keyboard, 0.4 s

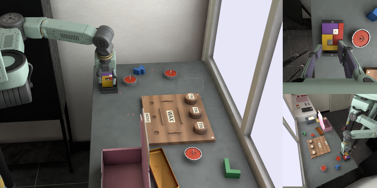R -148 860 1217, -2 97 25, 100 0 9, 46. Base. Camera 1672, 0 61 79, 100 0 0

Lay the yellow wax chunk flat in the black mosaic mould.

> f5 x8
